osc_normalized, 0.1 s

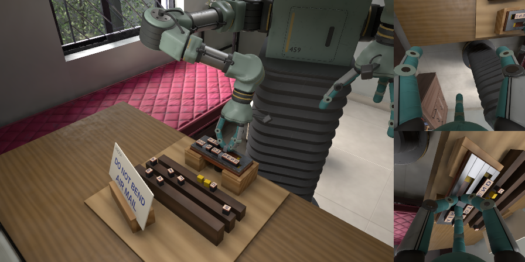R 385 -192 116, 24 -13 -96, 85 -45 27, 10, tips 0 -12 147, 12 5 147, -13 6 148. L 462 111 344, 0 0 -100, 0 -100 0, 142, tips 0 82 147, 71 -41 147, -71 -41 147. Base. Camera 1075 -83 659, -78 -24 -58, -30 95 0

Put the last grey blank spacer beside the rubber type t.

[-0.012, 0.000, -0.001, 0.011, 0.010, -0.009, 1.00, 0.000, 0.000, 0.000, 0.000, 0.000, 0.000, 0.000, 0.000, 0.000, 0.000, 0.000, 0.000, 0.000, 0.000, 0.000, -1.00, 0.000, 0.000, 0.000, 0.000, 0.000, 0.000, 0.000, 0.000, 0.000, 0.000, 0.000, 0.000]
